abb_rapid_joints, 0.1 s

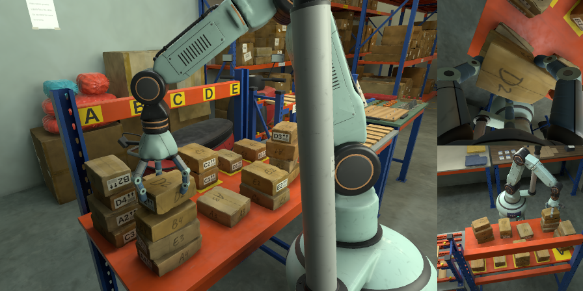R joints -46 7 112 -8 54 136, 282 293 212, 0 0 -100, 8 -100 0, 93, tips 0 -56 147, 48 26 147, -47 25 147. Torso joints 239. Base. Camera -238 573 545, 68 -63 -37, -68 -73 -2
MoveAbsJ [-46.1,7.3,112.0,-8.4,54.3,135.9], vmax, fine, tool0;
g_MoveTo 93.4;
Set_thumb [0.0,-55.8,146.7];
Set_index [48.0,25.7,146.9];
Set_middle [-47.5,25.4,146.7];
Set_torso [239.1];
Set_base [0.0,0.0,0.0];

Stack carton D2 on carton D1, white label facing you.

MoveAbsJ [-39.6,4.6,113.4,-7.4,54.8,121.7], vmax, fine, tool0;
g_MoveTo 78.4;
Set_thumb [0.0,-50.7,146.7];
Set_index [36.3,21.4,146.6];
Set_middle [-35.7,21.4,145.7];
Set_base [-0.1,-0.1,0.0];
